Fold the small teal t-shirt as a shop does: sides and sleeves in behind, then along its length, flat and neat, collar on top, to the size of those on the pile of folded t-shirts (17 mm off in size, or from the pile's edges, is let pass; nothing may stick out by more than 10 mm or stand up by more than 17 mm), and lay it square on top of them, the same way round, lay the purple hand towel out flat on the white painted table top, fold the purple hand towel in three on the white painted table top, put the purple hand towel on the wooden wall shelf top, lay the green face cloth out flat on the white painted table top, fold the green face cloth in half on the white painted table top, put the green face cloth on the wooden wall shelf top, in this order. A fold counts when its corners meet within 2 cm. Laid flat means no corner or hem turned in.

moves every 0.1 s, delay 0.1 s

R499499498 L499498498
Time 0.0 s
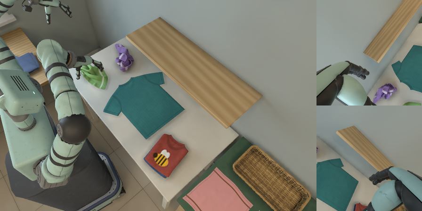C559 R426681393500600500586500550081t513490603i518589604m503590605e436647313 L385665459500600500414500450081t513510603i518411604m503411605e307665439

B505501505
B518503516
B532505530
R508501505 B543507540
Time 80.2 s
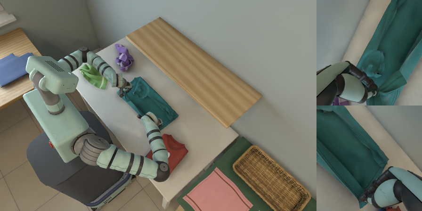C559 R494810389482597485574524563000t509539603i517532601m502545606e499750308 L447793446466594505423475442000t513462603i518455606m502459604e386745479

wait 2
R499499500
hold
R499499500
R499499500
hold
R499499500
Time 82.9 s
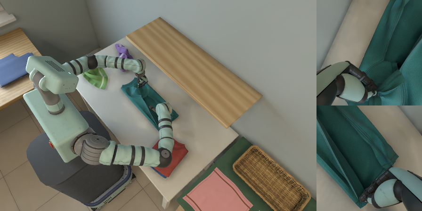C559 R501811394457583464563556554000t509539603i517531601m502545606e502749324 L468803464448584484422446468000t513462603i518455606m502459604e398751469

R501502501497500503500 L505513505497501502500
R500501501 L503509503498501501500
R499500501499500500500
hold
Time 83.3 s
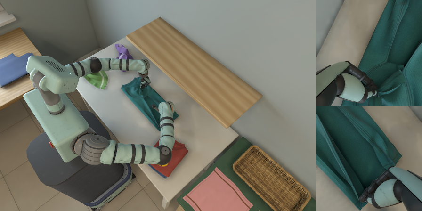C559 R502813395454580461560560552000t509539603i517531601m502545606e501749326 L470809466445581480424442472000t513462603i518455606m502459604e402752465

R499498500500500500500
hold
hold
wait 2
R501497501 L499499500
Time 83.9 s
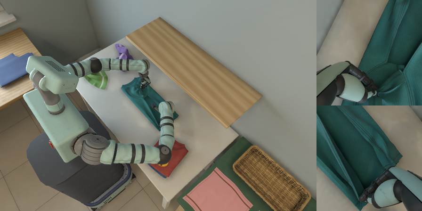C559 R502813395454579460560561552000t509539603i517531601m502545606e501749327 L470809466446582480423442472000t513462603i518455606m502459604e402752465

R503496503 L499500500
R506496505 L498500500500499500500
R508497506500500501500 L498501500
R508498507 L499502500
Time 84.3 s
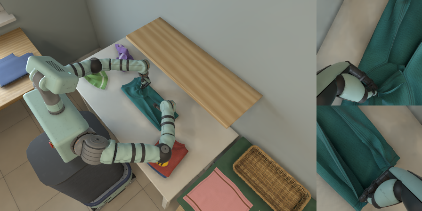C559 R505812397453579460560561552000t509539603i517531601m502545606e501749329 L470810466446582480424442471000t513462603i518455606m502459604e402753465

R507499507 L499502499499500501500
R506500505
R503501504 L499500499
R501500502
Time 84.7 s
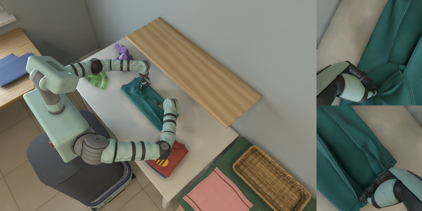C559 R508813400453579460560562552000t509539603i517531601m502545606e501750332 L470811466445581479424441471000t513462603i518455606m502459604e403753464

hold
L498498500
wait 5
R499498499 L498498499
hold
hold
R499497500501500498500t509531480i498487491 L498497499501500498500t505469480i498525486
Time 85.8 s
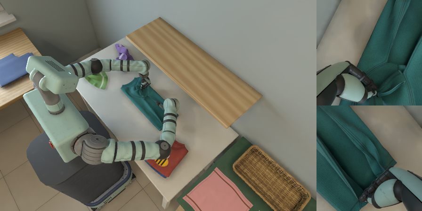C559 R508813400453579460560561552000t509539603i517531601m502545606e501750332 L470811466445581479424441471000t513462603i518455606m502459604e403753464

R498497500502500497500t507521488i499495496m502490494 L498497499501500497500t503478488i499517492m502504497
Rt505500498i501512503m502502497 L498497500501500497500t501499498i500501498m501494500
Rt504484502i502520504m501510499 Lt500514501i500489500m500487501
Rt504481502i501519503m501510499 L499498500500500500500t500517501i501488499m500485501
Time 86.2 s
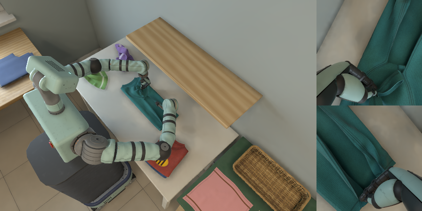C559 R508812400455581462561559553000t510540602i517536602m503548605e501750331 L470810466448583481422445470000t512463603i517454605m503456604e400754466

R499498500500500499500t504478503i501517503m501509500 L499499499500500500500t500517502i500488500m501488501
R500498501502500496500t502490501i500510501m500504500 L500498500501500496500t500508500i500495500m501495500
R500498501505500494500t500498500m500501500 L500497501503499493500t500502500
R501498501506500493500m500499500 L500498502504499491500i500501500
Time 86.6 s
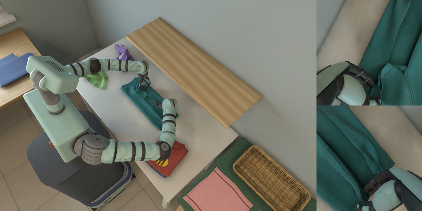C559 R509812400458583464563555554023t513520604i518555605m504558605e501750330 L471810466451585481420448470024t513479604i518442605m504443605e398754467

R502498502507500492500 L501499503503499490500
R503499504507500492500 L503498503503498490500
R504499504507500492500 L504498503504498490500
R505499504507500492500 L504498504504499490500
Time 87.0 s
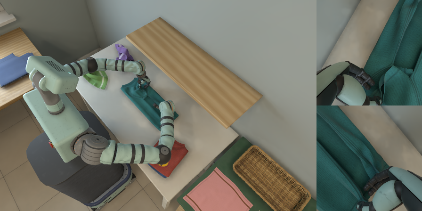C559 R510813402469591473569542559022t513522604i518556605m504557605e501751326 L473811468465592486414462465023t513479604i518443605m504443605e393757470

R505498505507500492500 L504499505504499490500
R506498506507500492500 L505499505504498491500
R507499506507500492500 L505498505504498491500
R507499506506500492500 L505498506504499490500
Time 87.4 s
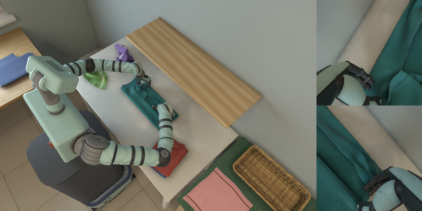C559 R514813405480596483573527563022t513522604i518556605m504557605e500753323 L476811470479597491411477461023t513478604i518443605m504443605e389759471

R506499506506500492500 L505498505504499490500
R504498504506499493500 L503498503503500491500
R501497502506498494500 L500497501503501492500
R499494500505496495500 L498494501503503493500
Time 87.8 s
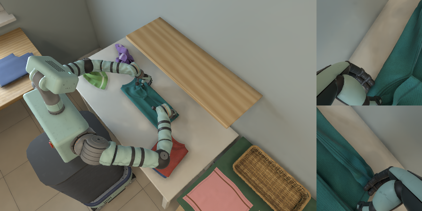C559 R517813407491599491575513565022t513522604i518556605m504557605e499754321 L478810472492600496409492460023t513478604i518443605m504443605e385761472

R497491499503495496500 L496492502502504495500
R497487500502494497500 L495488502501505495500
R497484500502494498500 L494485503501506495500
R496481501503494498500 L493484504502506496500
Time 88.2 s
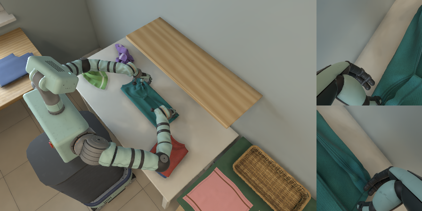C559 R516809408497600496570505572022t513522604i518556605m504557605e500753318 L477807473501600500406501466023t513478604i518443605m504443605e380761475

R496481500503495498500 L493483503502505496500
R496484499502496498500 L493485503501503497500
R496488499501497499500 L494489502500502498500
R497493500 L497493500500502499500
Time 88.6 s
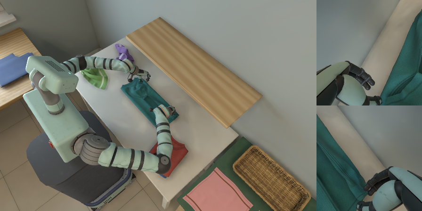C559 R515802408500600499564501576022t513522604i518556605m504557605e501750315 L475800475506600502404506472023t513478604i518443605m504443605e375759478

R499497500500499500500
hold
hold
R499498499
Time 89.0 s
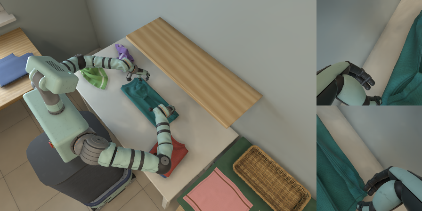C559 R515801408500600499563501577022t513522604i518556605m504557605e501749315 L474800475507600502404507473023t513478604i518443605m504443605e375759478

hold
R498498500t500499500i500501500m500501500 L499498500t500501500i500499500
R495497503500497500500 L498498502500502500500
R490495507500493500500 L497498503501506499500
R483494511500489500500 L496499505502509499500
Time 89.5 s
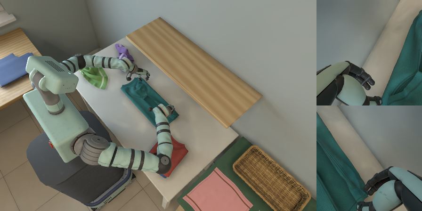C559 R513800409500600499559501580024t513521604i518557605m504558605e501749316 L474799476507600502403507478024t513479604i518442605m504443605e374758479

R478493515500486500500 L494499506502512499500
R475492518501484500500 L494499507502514499500
R473493519501483500500 L494499507503514499500
R472494520500483500500 L494498507503514500500
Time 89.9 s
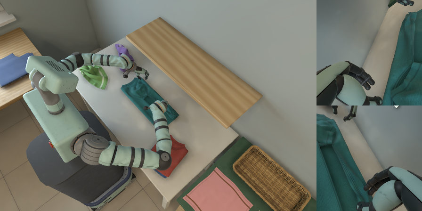C559 R503798417500600500539500592024t513521604i518557605m504558605e501749321 L472800479509599505400509498025t513479604i518442605m504443605e371756481

R471495521500483500500 L494499507502515500500
R470496522500483500500 L494499506502515499500
R470497523500483500500 L494499506502514499500
R469497523501483501500 L495499506503514499500
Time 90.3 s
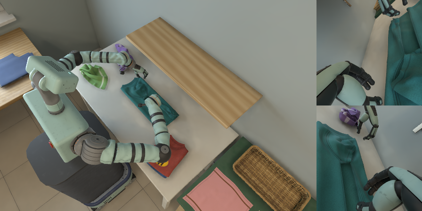C559 R490797427501600499514500599024t513521604i518557605m504558605e501750331 L470800482511599506403510520025t513479604i518442605m504443605e370754482

R468498523501483501500 L495498506503515499500
R468498524500484500500 L495499505502515500500
R467498525500484500500 L495499505502514500500
R466499525501483500500 L495499505503513500500
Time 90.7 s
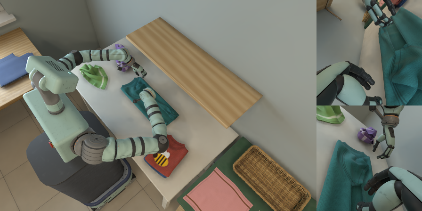C559 R476797438500600499488501599024t513521604i518557605m504558605e498751344 L468800485513599507410509542025t513479604i518442605m504443605e370754482

R465499526501483500500 L495500505504513500500
R464502526500483500500 L496502505504513500500
R464506527500484500500 L496504505504512501500
R462508529501484500500 L496505504504511501500
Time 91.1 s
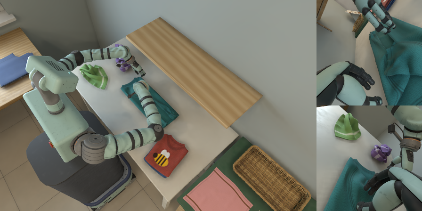C559 R460799450500600499463501593024t513521604i518557605m504558605e491752359 L466802488515598510420506559025t513479604i518442605m504443605e372755481

R461510530501484500500 L496506504504511501500
R461511530501484500500 L496506504504511501500
R463511528501485500500 L496506503503511500500
R470508522501488500500 L497504502503508500500
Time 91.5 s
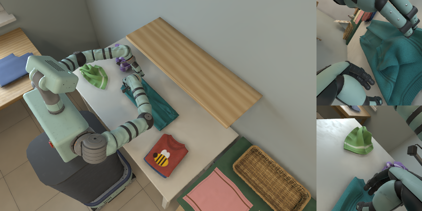C559 R443804464500600500441500581024t513521604i518557605m504558605e476755376 L465805490516598512431503572025t513479604i518442605m504443605e375756480

R479506516501492500500 L498502501503506501500
R490502507 L500500499
R497499501
R500498498500500500500 L500498498
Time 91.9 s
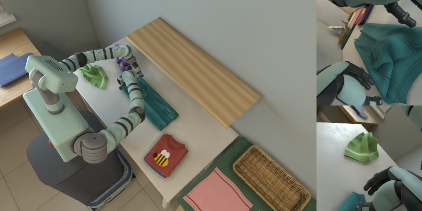C559 R437806469500600500435500576024t513521604i518557605m504558605e469755381 L465806491516598513435500576025t513479604i518442605m504443605e377756479

R500498498
hold
hold
hold
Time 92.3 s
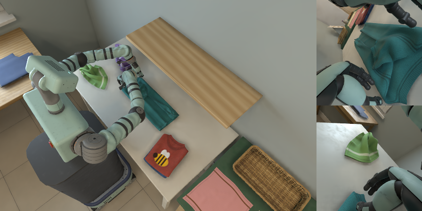C559 R437806469500600500435500576024t513521604i518557605m504558605e469755381 L464806491516598513435500576025t513479604i518442605m504443605e376756479

hold
R501498497 L501498498
hold
L500498498
hold
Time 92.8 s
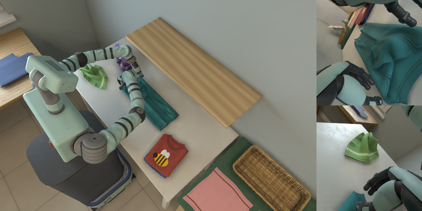C559 R437806468500600500435500576024t513521604i518557605m504558605e470755381 L465806491516598514435500576025t513479604i518442605m504443605e377756479

hold
R500501498501500500500 L500501498
R500504498 L500504498499500500500
R500507498 L500507498498500500500
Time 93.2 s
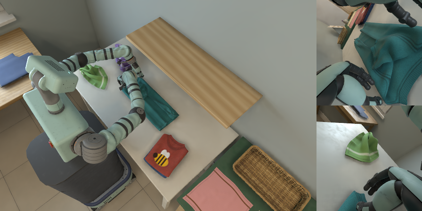C559 R438807468500600501435499576024t513521604i518557605m504558605e470756381 L465808491516598513435501576025t513479604i518442605m504443605e377756479

R499510498501500501500 L500509498498501500500
R499511498 L500510498498501500500
R500510499 L500510498
R499508499501499500500 L500507498499500500500
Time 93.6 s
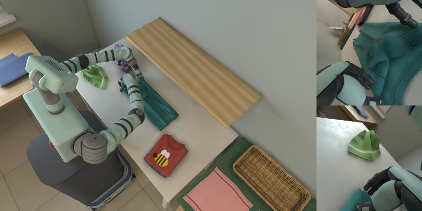C559 R437813468499600501435498576024t513521604i518557605m504558605e468759380 L465813490516598510435503576025t513479604i518442605m504443605e379758477

R499505498 L500504498
R500502498501500500500 L500502498
L500499498500500500500
hold
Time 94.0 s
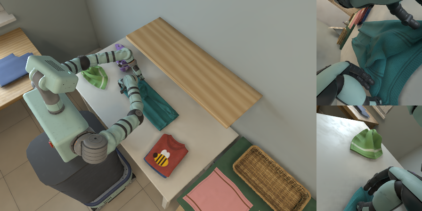C559 R437815468499600502435497576024t513521604i518557605m504558605e467760380 L465814490516598509436504576025t513479604i518442605m504443605e380759476

hold
L499499499
R500499498 L500500499
R500500498 L500500499
R500500498 L500500498
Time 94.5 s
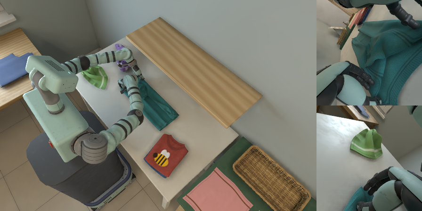C559 R437815468499600502435497576024t513521604i518557605m504558605e467760380 L465815490516598508436504576025t513479604i518442605m504443605e381759476

R499500499 L500501498
R499501499 L500501499
R499501498 L500500499m500499500
R500501498 L500500499
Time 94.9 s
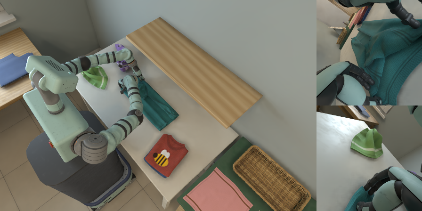C559 R437816468499600502435497576024t513521604i518557605m504558605e466760380 L466816490516598508436504576024t513479604i518443605m504443605e381760475

R500501499
R500501499 L499500499
hold
Rt500500501 L500501499i500499501
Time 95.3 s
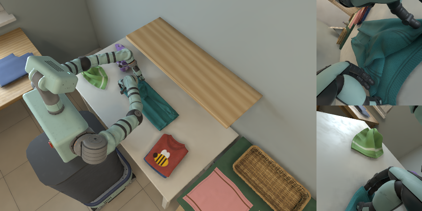C559 R437816468499600502435498576024t513521604i518557605m504558605e466760380 L466816490516598508436504576025t513479604i517443605m504442605e382760475

R500502499
hold
hold
L500501500
hold
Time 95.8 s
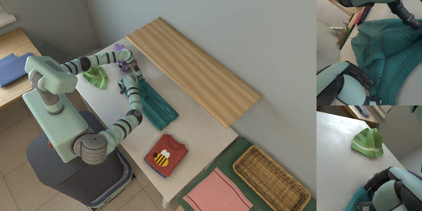C559 R437816468499600502435498576024t512521605i518557605m504558605e466760381 L466816490516598508436504576024t513479604i518443605m504442605e382760475

Rt501501500 Li501498500
hold
R501502498t501504500i500499500m500497500 Lt500497500i500502500m500502500
Rt500506500i500496500m500495500 L500501499t500495500i500504500m500504500
R501501497 L501501498m500504500
R502502496t500506499i500496500m500495500 L501501497t500496500i500504500m500504500
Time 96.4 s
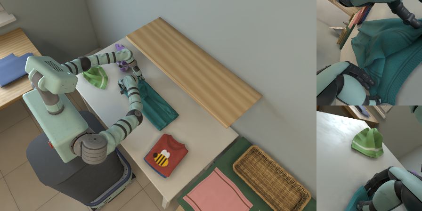C559 R438816468499600502435498576018t512524605i518554605m504554605e466760380 L466816490516598508436504576018t513476604i518446605m504445605e382760475

Rt500506499i500496500m500495500 L501501498t500496500i500504500m500504500
R501501498t500505500i500496500m500495500 Lt500496500i500504500m500504500
Ri500496500m500495500 L500501499t500496500i500504500m500504500
R500502499t500504500i500496500m500495500 Lt500495500i500504500m500505500
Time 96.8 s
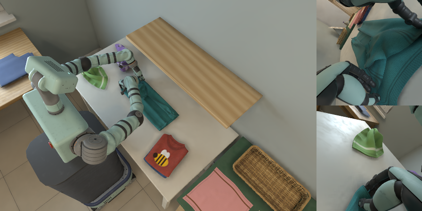C559 R438816467499600502435498576008t512528605i518550605m504548605e467761379 L467816489516598508435504576011t513472605i518449605m504450605e382760475

Rt500506500i500496500m500495500 Lt500495500i500505500m500505500
Rt500501500i500495500m500495500 L499502500t500494500i500505500m500505500
Ri500495500m500495500 Lt500494500i500506500m500505500
Ri500495500m500494500 L499503500t500493500i500501500m500505500
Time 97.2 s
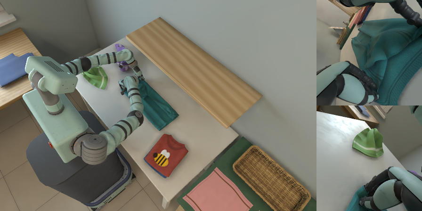C559 R438816467499600502435497576002t512530605i518545606m504543606e467761379 L467816489516598508435504576003t512468605i518452606m504455605e383760475

R500501500i499495499 L499503500t501492499i500500499m500505500
Ri499494498 Lt501491499m500506500
R500502499t501510497i499495498m500496497 Lt502489497i500508498m500504498
Rt503524491i499487494m501492495 Lt503474489i498519493m500509494
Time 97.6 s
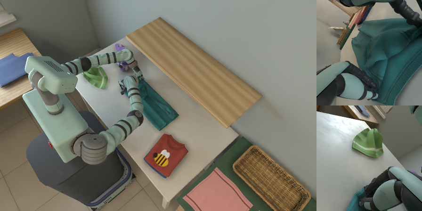C559 R438816467499600502435497576000t512528605i518541605m503540606e467761379 L467816489516598508435504576000t512467606i518452606m503457607e383760475

R501502499t505535482i498480489m501488492 Lt505461479i497527488m501514491
Rt506538478i498477486m501487491 Lt506460477i496525487m502516491
Lt505468479i496517490
Rt506537479 Lt506469480i497518489
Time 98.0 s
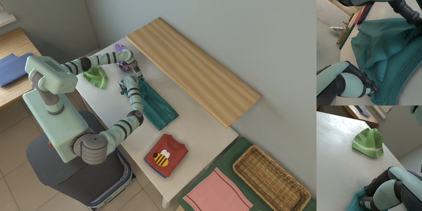C559 R438816467499600502435497576000t511531604i518541605m503539605e467761379 L466816489516598508435504576000t512456603i518462604m502457606e382760475

Li497519488
Ri497478487m502487492
L500500499
R502499497 L501498497501500500500
R503496495501500500500m502486492 L502496495502500499500
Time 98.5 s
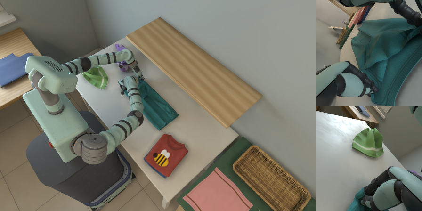C559 R438816467499600502435497576000t510532604i518539605m503540605e467761379 L467816489516598509435504576000t512456603i518462604m502457606e382760475

R505492493 L504492493503500498500
R506488491502500500500 L505488491504500498500
R506487490 L505486490504500498500
R506488490502500500500 L505487490504500498500
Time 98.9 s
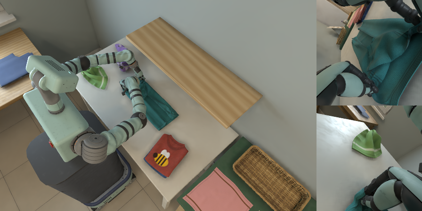C559 R441813465499600505435496576000t510532604i518539604m503539606e471761376 L469813487518597514435501576000t511456603i518462603m502457606e380760476

R505490493 L504490492503500498500
R503493495 L503492494502500498500
R502496496
hold
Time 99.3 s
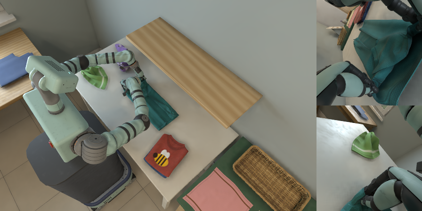C559 R443810462499600506435495576000t510532604i518539604m503539606e476760373 L471809484521596518435500576000t511456603i518462603m502457606e379759477

hold
hold
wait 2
R502494496502500500500 L502494496502499499500
R504489492503500500500 L504489492503499497500
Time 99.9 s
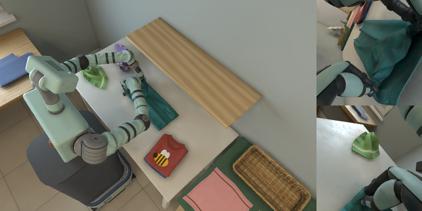C559 R443809462499600507435494576000t510532604i518539604m503539606e477760372 L471809484521596519435500576000t511456603i518462603m502457606e378759477

R507485487504500499500 L507485488504500495500
R510482484505500499500 L509482486505500494500
R512480483505500499500 L511480485506500493500
R512479482505500499500 L512479484506500493500
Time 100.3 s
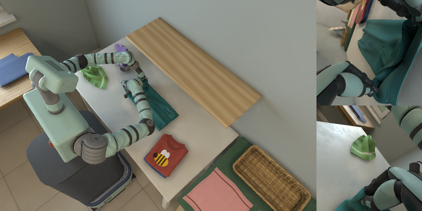C559 R447802456501599514435490575000t510532604i518539604m503539606e484759364 L475802479530592526435500576000t511456603i518462603m502457606e377758478

R512479482505499499500 L512479483506500493500
R512479482505499500500 L512479483506500493500
R513479483505499500500 L512479483505500494500
R513479483504499500500 L512479482504500495500
